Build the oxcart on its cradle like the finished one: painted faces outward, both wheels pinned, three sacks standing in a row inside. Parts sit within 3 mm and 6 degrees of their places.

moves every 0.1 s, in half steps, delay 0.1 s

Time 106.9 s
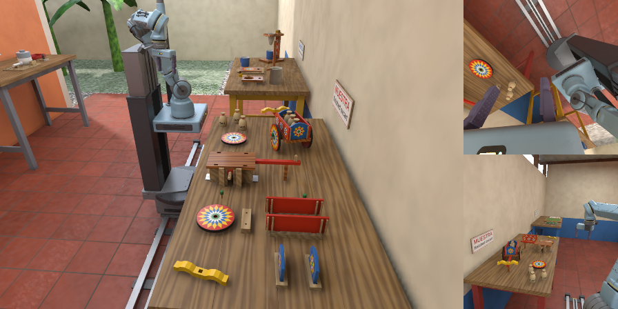C530 R414581594494600494413497550072e378540667

hold
B500496500
B500486500
B500473500
B500460500
B500451500
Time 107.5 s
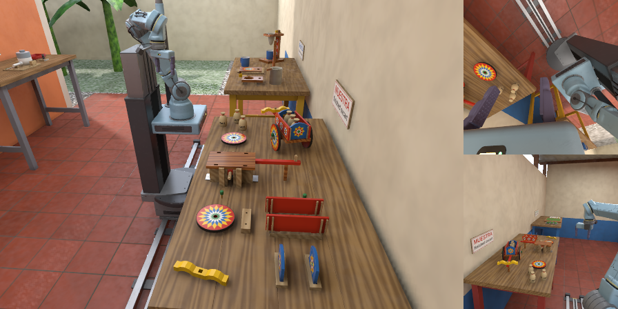C530 R413581584494600494413498550072e377540657

B499445500
B499443500
B500443500
B500447500
B500455500
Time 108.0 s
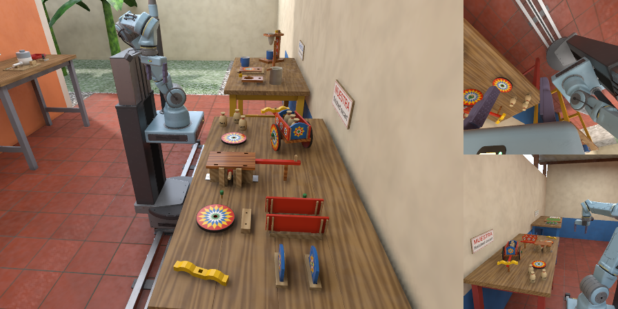C530 R411582555494600494413497550072e375540632

B500466500
B500478500
B500490500
hold
hold
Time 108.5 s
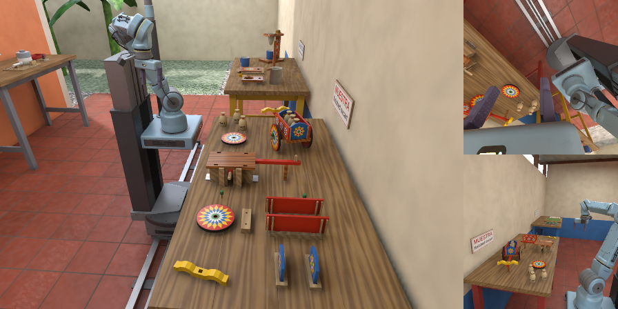C530 R410582541494600494413497550072e374540615

hold
hold
hold
R514502505500504500500
R535504510498510498500
R559512515496522496500
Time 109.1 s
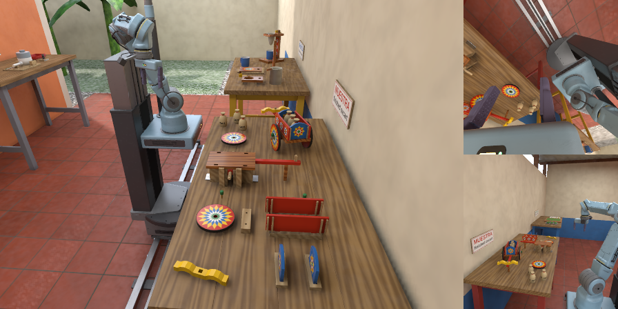C530 R411582542494600494414498551072e374540615

R577520520492536492500
R593526526489550488500e564470531
R600532529489560486460e597458551
R597538527491566484460e590466544
R593542524491568482460e574478531
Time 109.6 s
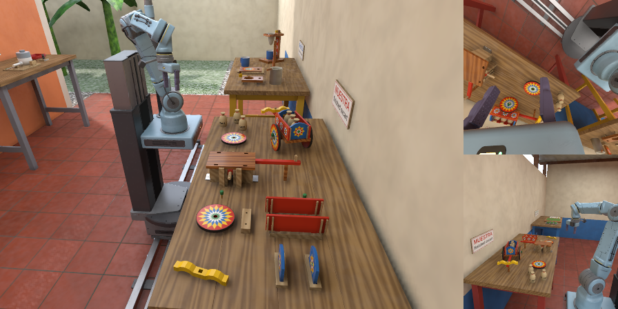C530 R433588548498599488439508579071e388534621

R593544524491568480460
R595546525491570478460
R593550526493574476466
R595556525493574474500
R593560526495572474500
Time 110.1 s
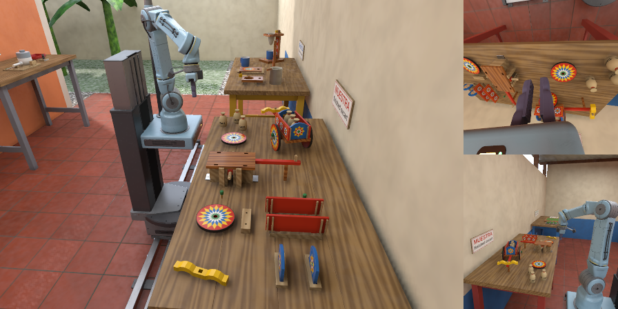C530 R459600554506598479504521598005e410529629

R591564526497572472500
R587570524497570472500
R581574522499566472500
R575582520499560472500
R567588517499554474500
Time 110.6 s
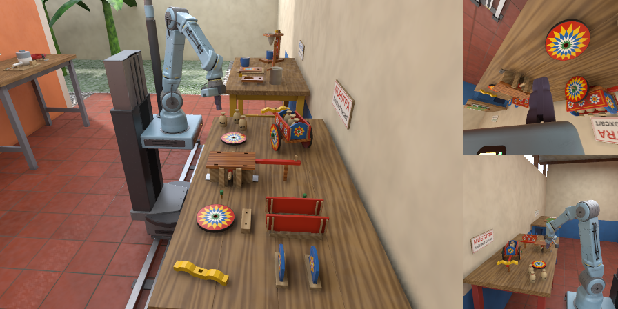C530 R486621561513594468572513568000e443533637

R553588514501542478500
R536586508501530484500
R520568505502518490500
R510544504500508496500
R502522502500502498500
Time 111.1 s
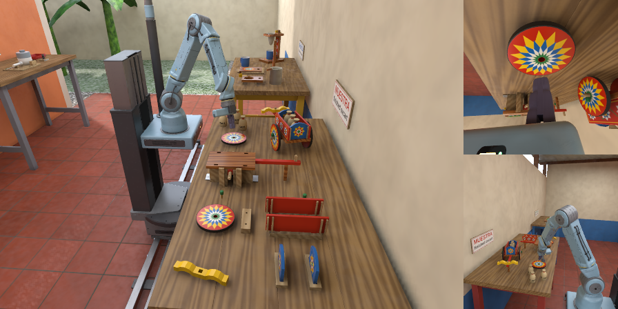C530 R497642564517592463590501543000e460539635

R502510502
hold
R500500500
hold
R500500500
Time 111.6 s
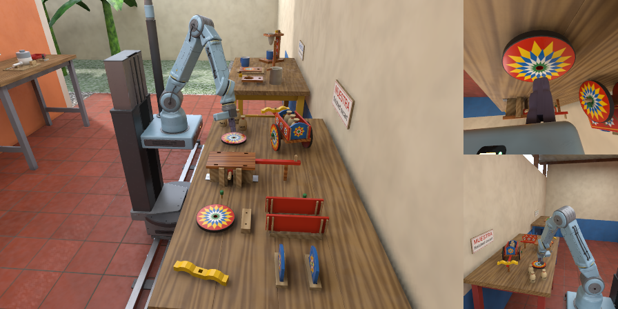C530 R497645564517591463591500542000e461540633

hold
hold
R500502498
R502510494
R504520490
R506526490500502500500
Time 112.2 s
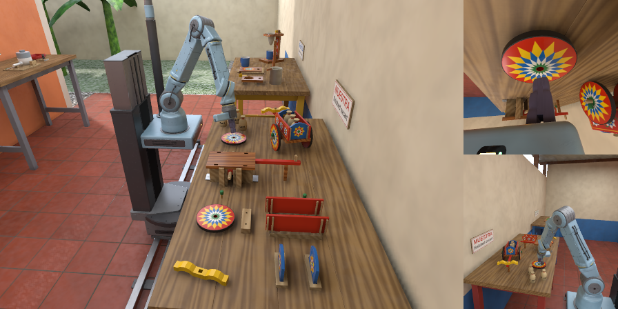C530 R498648563517591463591500542000e463541631

R506526490
R500520492
R492512490
R479506483
R467504472
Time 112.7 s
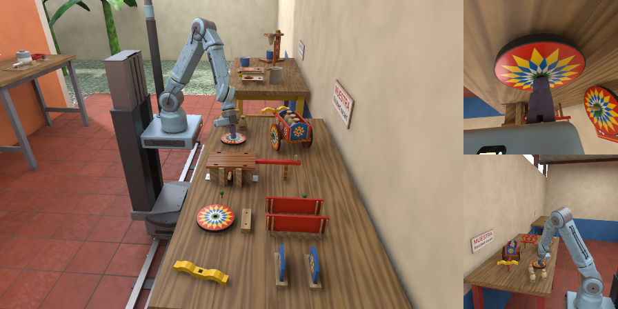C530 R497652560517591463591500542000e465543626

R458504464
R456504462
R454504460
R452504460
R452504460
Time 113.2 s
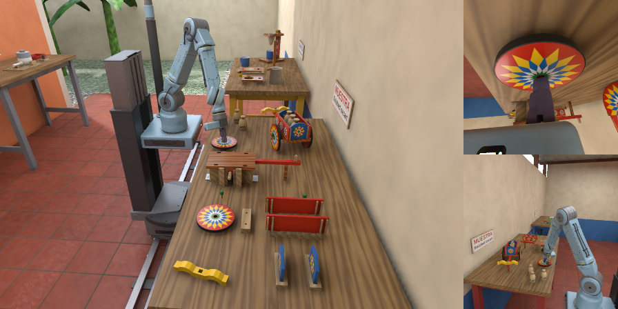C530 R486652551517591463591500542000e457541616

R452504460
R454504462
R454504460
R454504460
R456504464
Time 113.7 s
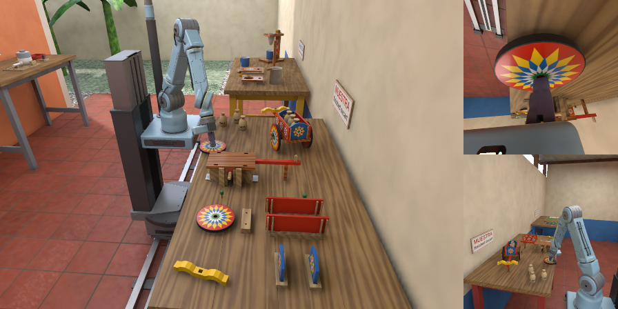C530 R473652540517591463591500542000e447540606

R465504472
R475504479
R487504489
hold
hold
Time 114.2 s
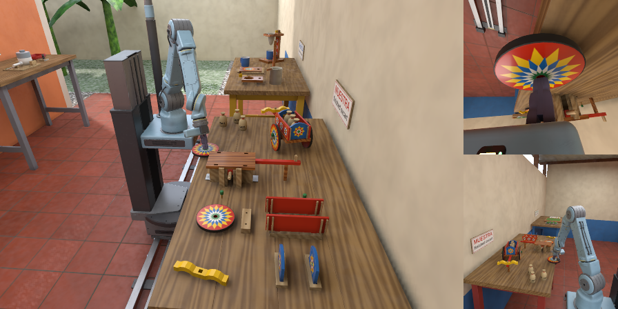C530 R466652535517591463591500542000e441540600

R500488500
R498472498502502498500
R496456498506510490500e487484531
R492452498509522480500
R488458497515534469500
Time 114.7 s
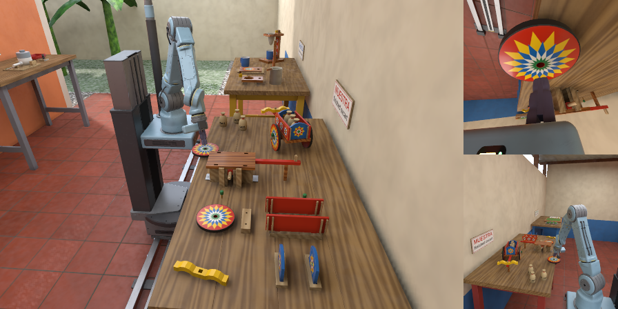C530 R466645535520591464593494536000e440538604

R482472495522544461500
R482482495530550455500
R482488495534552452530
R482490495538552454500
R482494495540550456500
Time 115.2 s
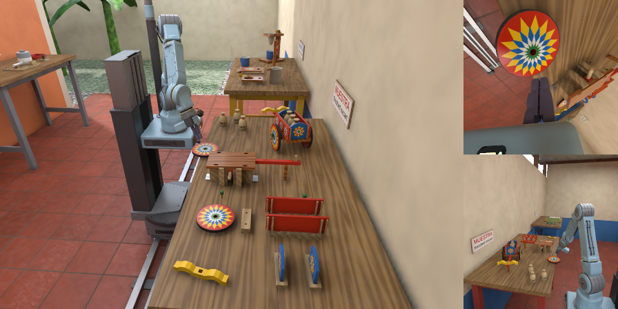C530 R461638534542587473588454487005e429536604

R482498495544548458500
R480502495548546460500
R480502495550544462500
R482502497552544461500
R482504497556540465500
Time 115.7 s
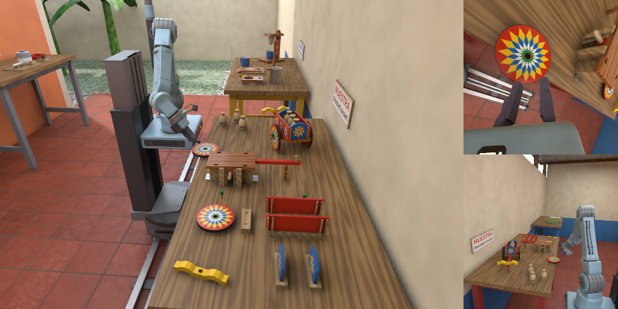C530 R455638532567573485541447426030e424540594

R482506497559538467500
R482508495563536469500
R484508497565532469500
R484510497565528471500
R484510499567526475500
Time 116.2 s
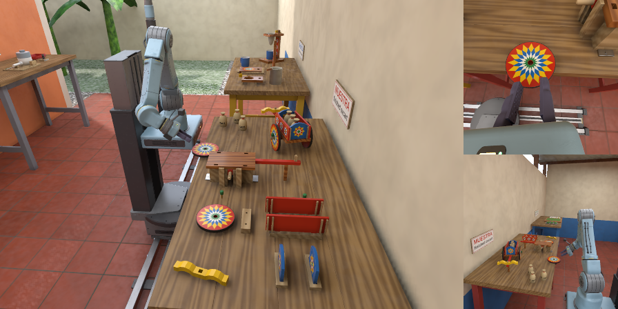C530 R451640532582556497504489401030e421546583

R484512499571524477500
R484512497571522479500
R486514497573518481500
R488516499575514480500
R488518499575510482500
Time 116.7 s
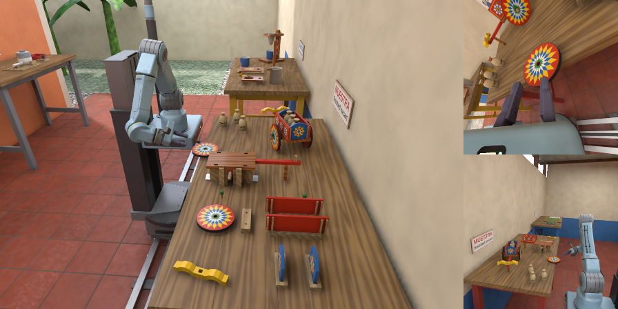C530 R446643531593534510489556418030e416556569

R490520500575508484500
R492524500575504486500
R498528500574500488500
R506536504568498491500
R514540505556496493500
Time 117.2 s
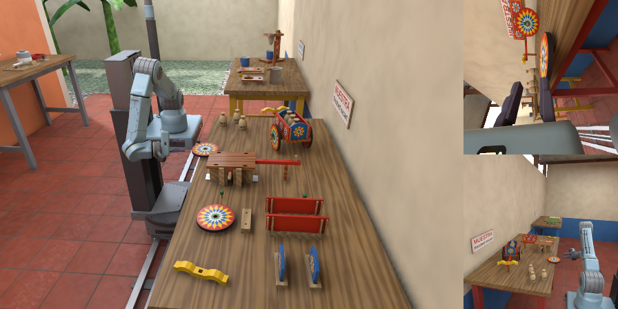C530 R445651531597507522497598481030e411575554

R516534507536496496500
R516524505518498499500
R510512504508500500500
R504506502
hold
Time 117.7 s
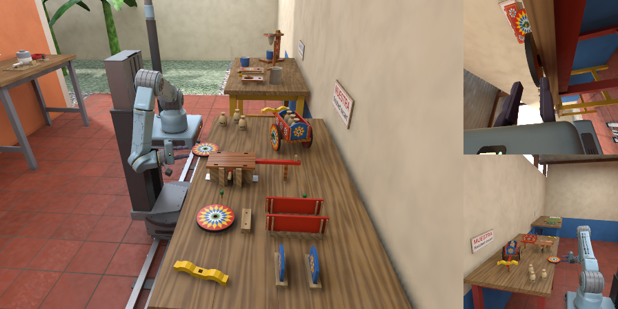C530 R448657532597500525500600501030e413582550

hold
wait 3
R512496503500498500500
R524492507e510490506
R533494510e518490505
R533496510
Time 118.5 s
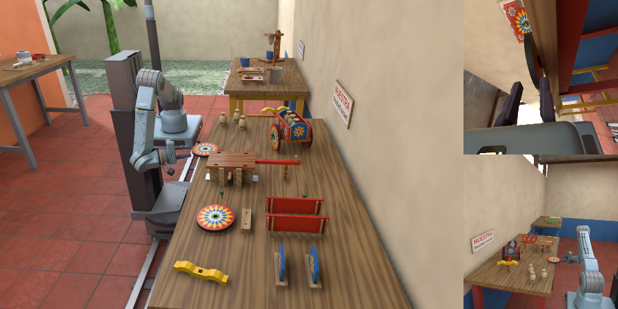C530 R451656533597500526500600500030e414581550

R528496509
R518496505
R508498502
hold
hold
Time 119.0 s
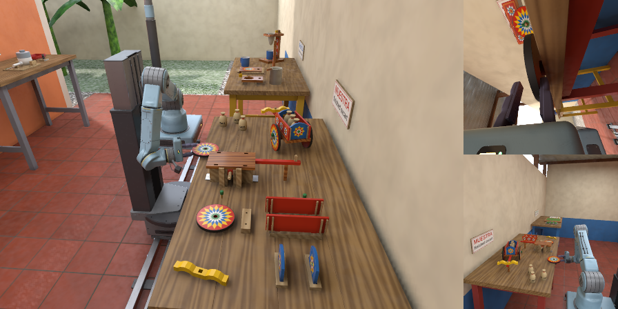C530 R457655535597500526500600500030e419580551

R500500500500500500470
hold
hold
hold
hold
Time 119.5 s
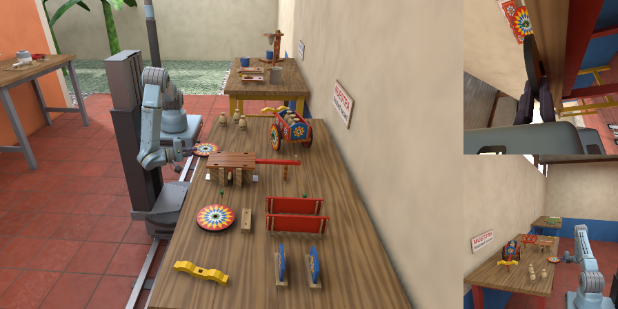C530 R457655535597500526500600500010e419580551

hold
hold
hold
R502484500
R504464498496500502500
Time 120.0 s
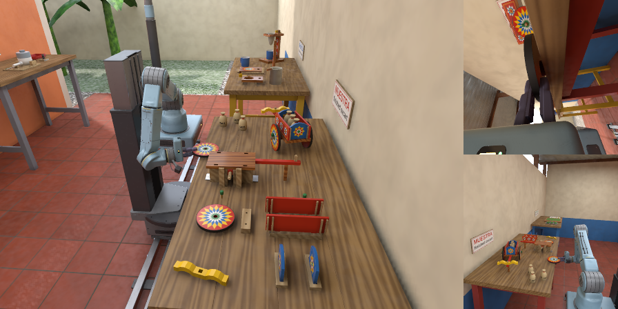C530 R457654535597500526500600500009e420579552

R518442493480502509500
R533430488463502518500
R549434482445498529500
R559446475432494535500
R561458473430488537500
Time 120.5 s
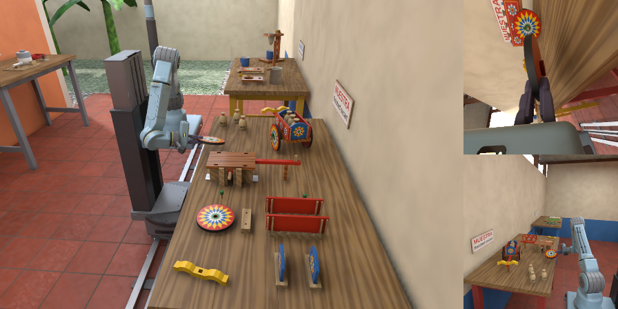C530 R465639531594525522482593468009e430563564

R559464471432482539500
R559472469434478541500
R559476469436472543500
R557480469440466545500
R555484467444464547500
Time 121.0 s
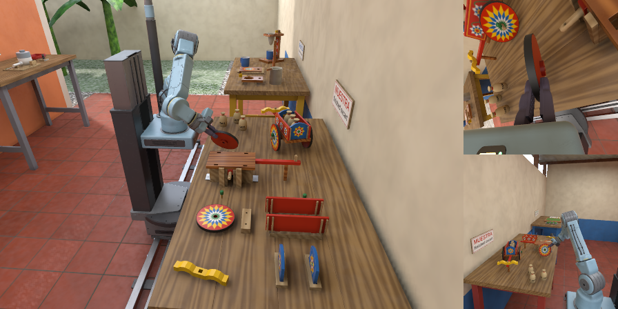C530 R482630523571570509468543416009e448551585

R552492465452464544500
R545502468464466540500
R529510473475474529500
R515512481487486517500
R505508488494494508500
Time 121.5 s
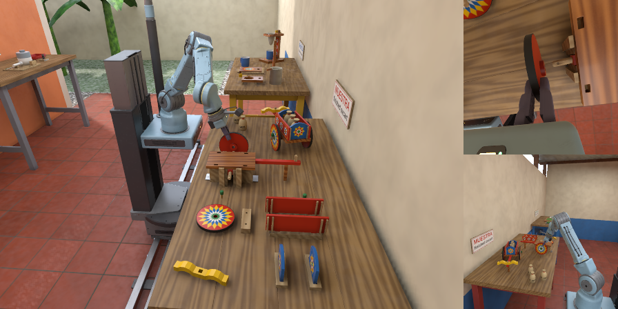C530 R493630514541591497488502401009e461553592

R502506494
R500502498500498500500
R500500500
hold
hold
hold
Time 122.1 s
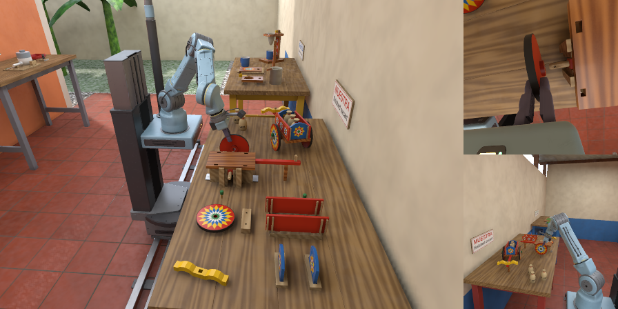C530 R494631513539592497490500400009e463555591

R498506496
R498514490498500500500
R497512486
R497504484
R497500478
R499500474
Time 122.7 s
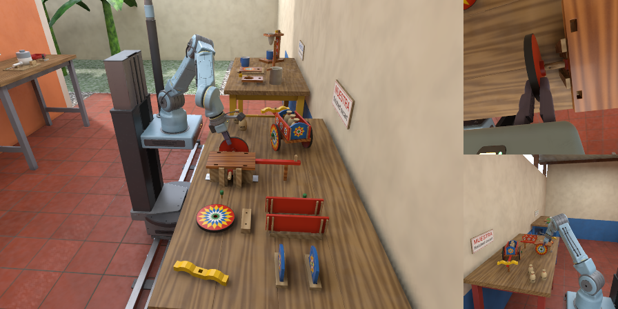C530 R493633510538592496490500400009e463557587

R499500472
R499500474
R497500476
R497500480
R499500488
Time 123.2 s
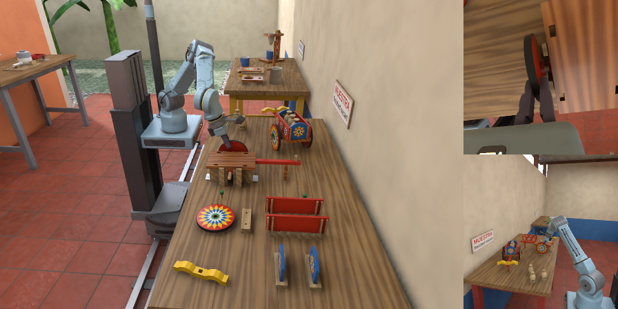C530 R492633503538592496490500400009e463561583

hold
hold
R500502498500500500510
hold
R500500500
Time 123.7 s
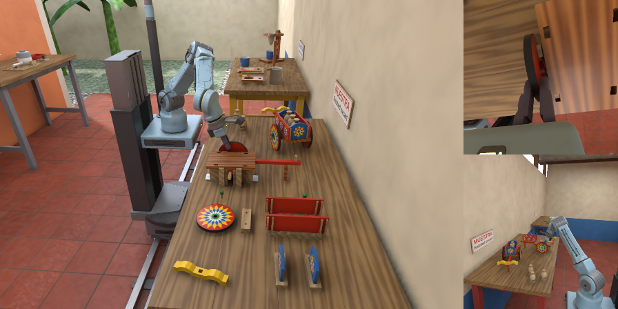C530 R492633501539592496491500400020e463562581

hold
hold
hold
R496490498
R490476496
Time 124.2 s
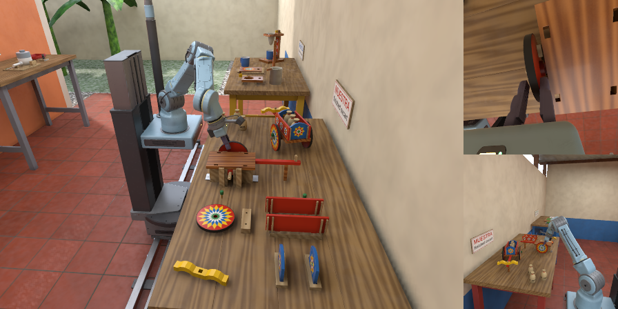C530 R492633502538592496491500400019e463562581

R484462499
R484454505
R489452517
R496454532500500500481
R500468552
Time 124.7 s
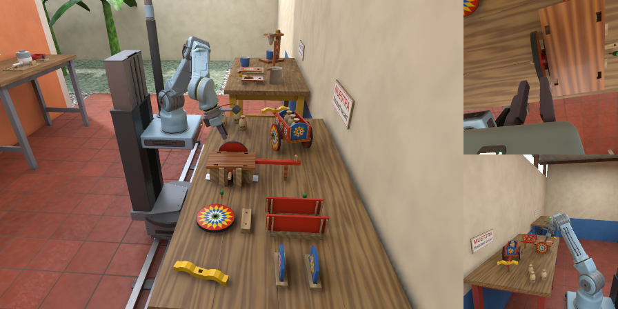C530 R489621504539592496491500400019e460557584

R501480562500500498500
R500490552
R498496534
R499500516
hold
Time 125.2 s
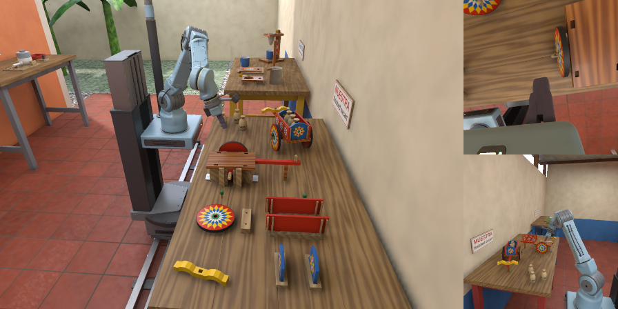C530 R489617516539592496490500400000e457548596

hold
hold
B500499500
B500492500
B500483500
B500473500
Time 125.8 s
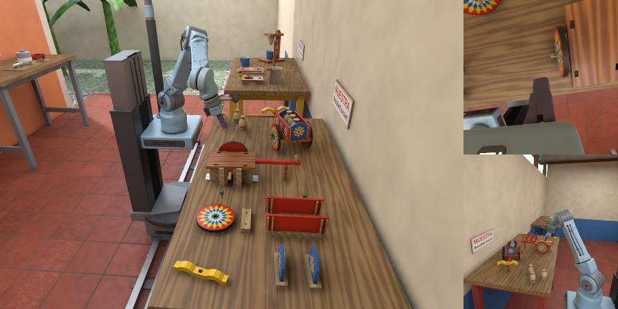C530 R489617514539592496490500400000e457548595

B499465500
B499457500
B500451499
B500446499
B500442500
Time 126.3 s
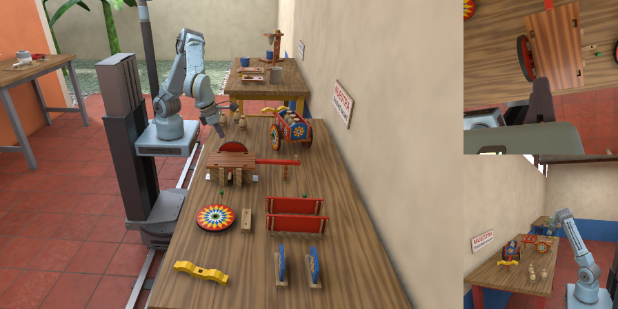C530 R486617492539592496490500400000e455548575

B500437500
B500435499
B499434499
B499435500
B500436500
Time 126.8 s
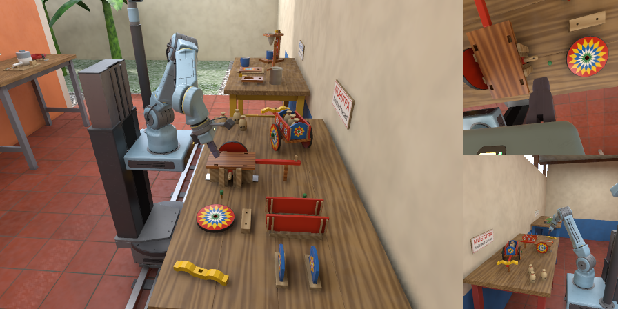C530 R483617456539592496490500400000e451548540

B500439499
B500443499
B500447500
B500454500
B500461500
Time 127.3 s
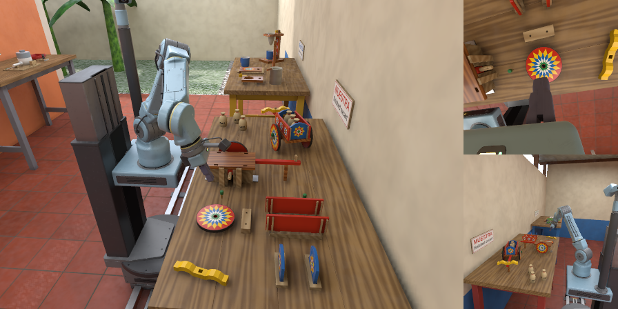C530 R479617422539592496490500400000e448548502

B500469500
B500477500
B500486500
B500494500
hold
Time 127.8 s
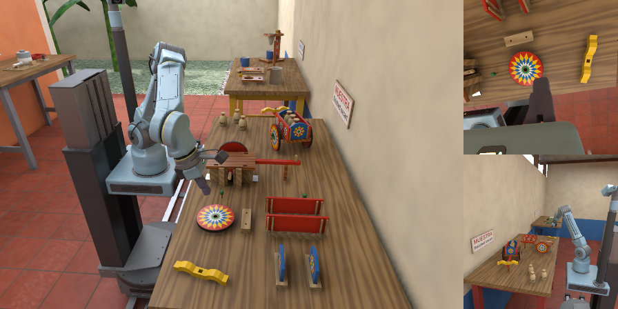C530 R479617411539592496490500400000e447548491

hold
R501504512
R501512526
R502528540
R500548548
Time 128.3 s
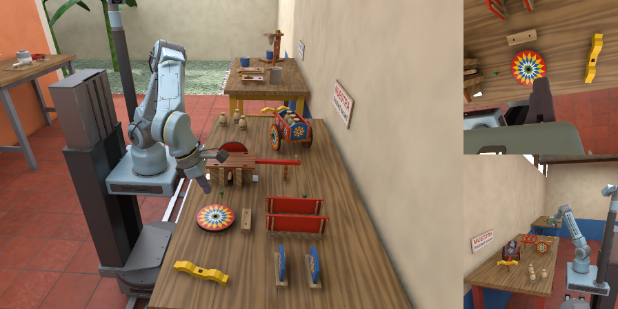C530 R479619415540592496490500401000e447547493

R502566552500498498500
R502578546
R502578534
R501572522
R500550510
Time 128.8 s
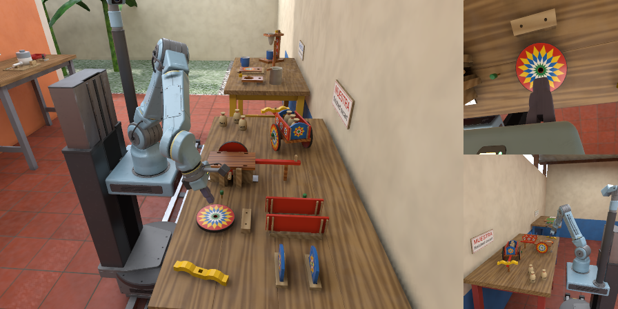C530 R480639427540591496491500400000e449546496

R500530504
R498514500
R500506500
hold
hold
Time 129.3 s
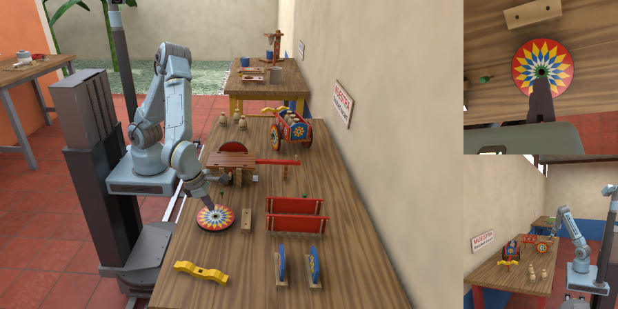C530 R480645427540591496491500400000e451549494

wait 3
R506510498
R512520497
R516526497
R516528497
R510524500
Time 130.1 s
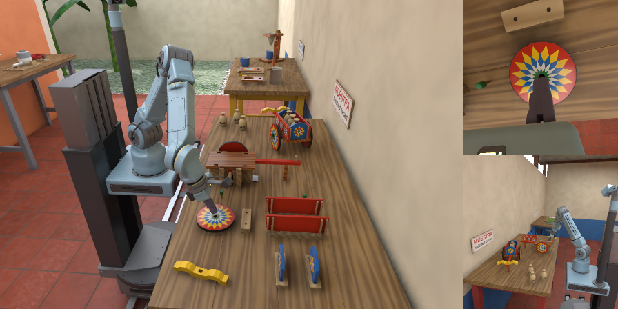C530 R482648427540591496491500400000e453551492

R498516500
R480508501
R464504502
R450504504
R444504507
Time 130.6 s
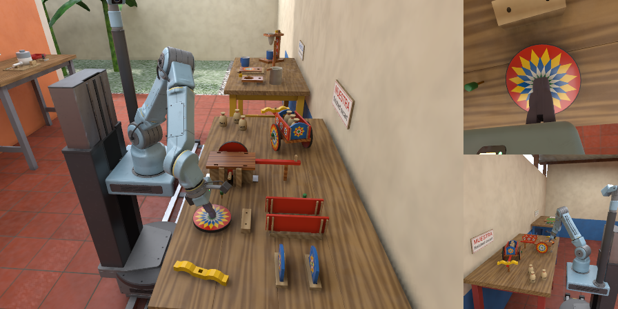C530 R479652427540591496491500400000e453551491

R442504507
R440504505
R442504505
R444504505
R456504504
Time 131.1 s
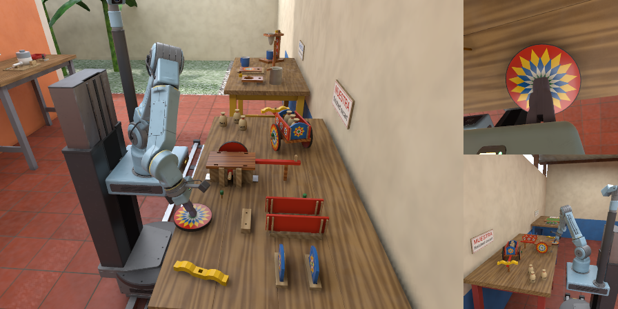C530 R464652429541591496491500400000e445548489

R470504503
R486504503
R492504500
R496504500
hold
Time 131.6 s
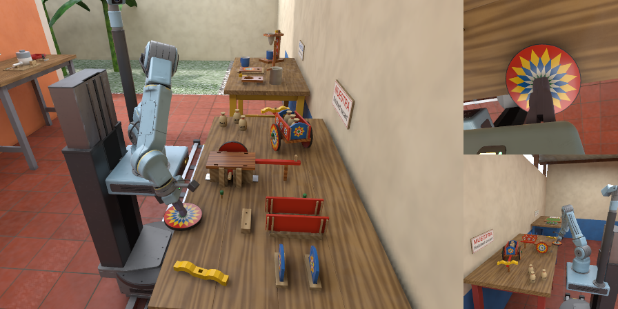C530 R457652429541591496491500400000e442547489

R498500500
R498488500
R498472500500498498500
R492458498498488492500
R484454495493476486500
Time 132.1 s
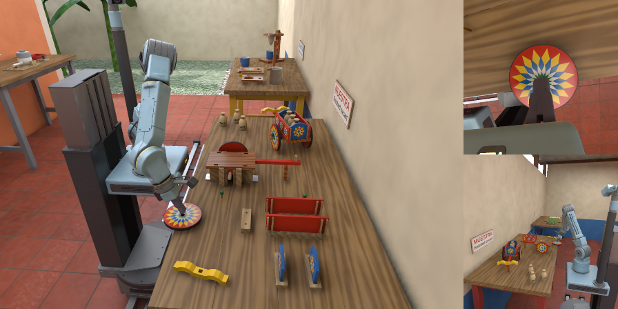C530 R457648430542591497493500400000e440546490

R476464493487462477500
R472476491482452467530
R469484489478450463500
R468488492474450461500
R468492492470452459500
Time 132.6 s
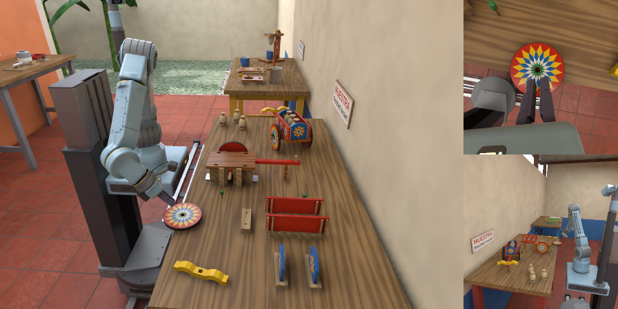C530 R450640427564577504530480407014e426544485

R468496492466454458500
R470500491464456456500
R470502491460458454500
R470504491456462452500
R470506493451466448500
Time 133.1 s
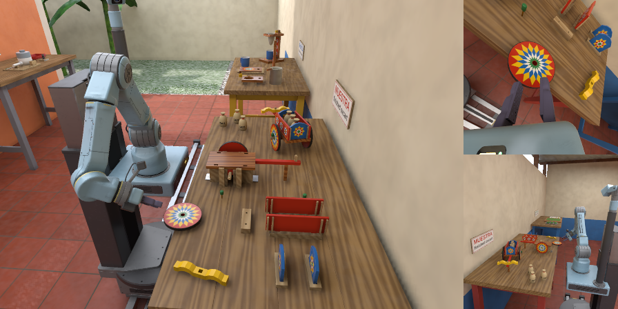C530 R441639425587548514546435439030e409551471

R472512493451470448500
R478518495449476446500
R486524497451480448500
R496532500458486454500
R508536502466492466500
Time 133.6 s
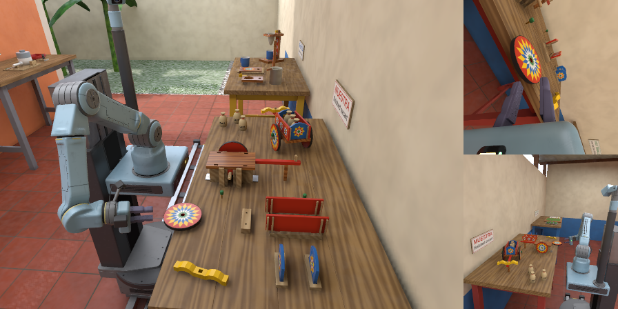C530 R435644424597511523515402486030e386567456

R514532505481496479500
R514522505492500490500
R508514504
R504506502
R502502500
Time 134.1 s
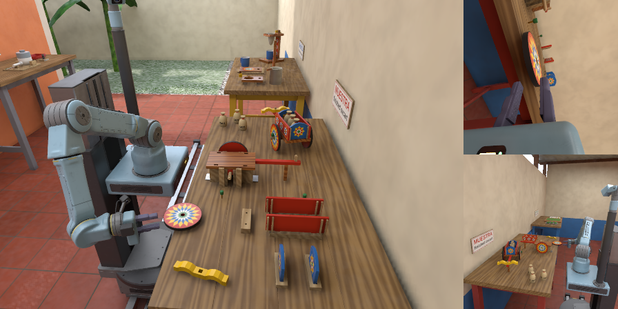C530 R438651425597500525500400500030e379579450

hold
hold
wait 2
R510504504
R522510505
R532508508
